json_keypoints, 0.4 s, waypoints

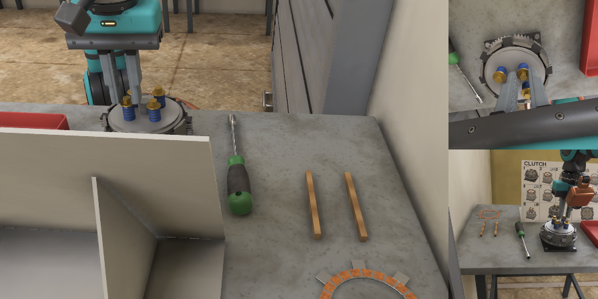R 576 163 116, 0 0 -100, -3 -100 0, 17. Camera 1064 284 391, -79 2 -61, 3 100 0
{"arm": {"points": [576.0, 162.9, 235.7, 576.6, 181.5, 115.7, 575.5, 144.7, 115.7]}}

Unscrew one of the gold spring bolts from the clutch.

{"arm": {"points": [576.4, 162.8, 236.2, 591.8, 172.8, 116.2, 560.9, 152.7, 116.3]}}
